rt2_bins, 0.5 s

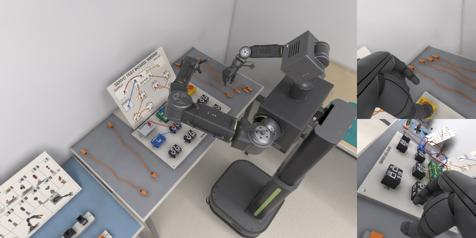R 444 -226 894, -6 19 -98, 24 96 17, 19, tips 13 17 104, 13 62 105, 5 37 62, -8 34 55, -18 33 50. L 553 -61 1075, -20 -38 -90, -88 47 0, 22, tips 13 -15 105, 13 -64 105, 5 -36 63, -8 -34 55, -17 -32 50. Base. Camera -21 725 2067, 37 -40 -84, -75 -66 -2

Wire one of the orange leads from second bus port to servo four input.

0 120 124 100 96 104 169 195 128 128 128 128 128 128 128 128 128 128 128 128 128 128 128 128 128 128 128 128 128 184 128 128 128 128 128 128 128 128 128 128 128 128 128 128 128 128 128 128
